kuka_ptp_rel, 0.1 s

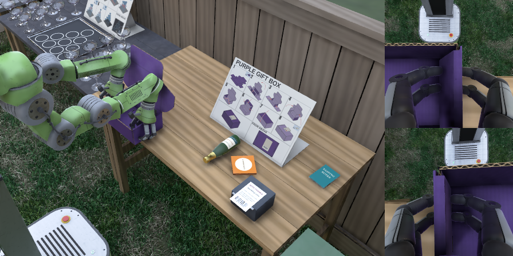R joints -10 18 50 17 51 -137 -29, 498 -129 793, -39 -8 -92, -2 100 -8, 5, tips 19 -12 129, 18 10 128, -18 11 128, -18 -11 128. L joints -11 17 59 8 53 -133 -30, 495 101 809, -38 0 -92, 1 100 0, 23, tips 18 21 129, 18 -18 128, -18 -21 129, -18 20 129. Torso joints 695. Base. Camera -180 -1188 2033, 49 53 -69, 73 -68 0

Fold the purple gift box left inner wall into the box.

R: GRIP(0.0)
L: PTP_REL {A1 0.19, A2 -0.16, A3 0.14, A4 0.05, A5 -0.02, A6 -0.07, A7 -0.14}
L: GRIP(17.0)
L: SET_thumb({thumb_x 0.0, thumb_y -5.1, thumb_z -1.9})
L: SET_index({index_x 0.0, index_y 6.2, index_z -2.8})
L: SET_middle({middle_x 0.0, middle_y 7.5, middle_z -3.8})
L: SET_ring({ring_x 0.0, ring_y -8.8, ring_z -4.6})
